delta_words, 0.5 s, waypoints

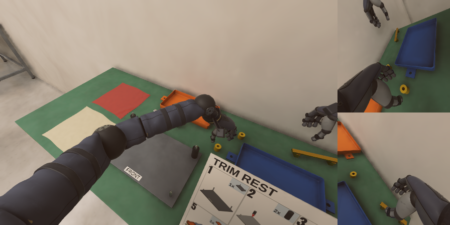R 508 437 347, 0 100 0, 20 0 98, 48, tips 15 15 125, 21 79 125, 4 78 126, -12 79 122, -28 81 110. L 221 538 383, 0 100 0, -98 0 -21, 54, tips 14 -12 125, 21 -81 126, 4 -81 125, -12 -82 122, -27 -83 109. Base. Head 3 45. Camera 616, 0 71 71, 100 0 0

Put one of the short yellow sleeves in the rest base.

R left 1 up 1 tipaway 0t500500500i500500501m500500500r500500500l500500500 L down 19 near 1 close 11t501494500i500505500m500505500r500505500l500506500 B500500500
